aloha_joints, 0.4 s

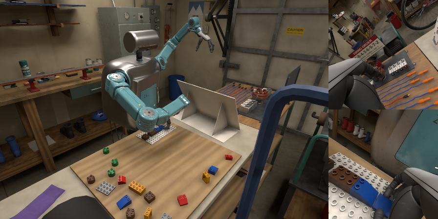R joints 77 26 -86 108 108 -99 -76, 293 -113 19, -3 -26 -97, -97 24 -3, 16, tips 17 25 107, 17 67 108, 7 45 63. L joints 40 108 13 99 109 -94 12, 347 478 407, 0 0 -100, -100 0 0, 96, tips 15 12 123, 21 -106 124, 4 -106 125. Torso joints 292. Base. Camera 760 -1003 657, -40 80 -45, 89 46 1
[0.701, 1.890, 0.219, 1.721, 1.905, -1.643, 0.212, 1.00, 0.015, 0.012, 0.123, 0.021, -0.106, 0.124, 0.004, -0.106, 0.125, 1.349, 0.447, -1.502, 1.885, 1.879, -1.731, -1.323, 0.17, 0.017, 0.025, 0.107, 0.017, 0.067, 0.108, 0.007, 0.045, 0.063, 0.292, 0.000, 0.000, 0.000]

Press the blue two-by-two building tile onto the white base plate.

[0.700, 1.890, 0.219, 1.721, 1.906, -1.643, 0.212, 1.00, 0.015, 0.012, 0.123, 0.021, -0.106, 0.124, 0.004, -0.106, 0.125, 1.355, 0.448, -1.497, 1.891, 1.886, -1.735, -1.314, 0.01, 0.017, 0.036, 0.102, 0.019, 0.054, 0.103, 0.007, 0.045, 0.063, 0.292, 0.000, 0.000, 0.000]
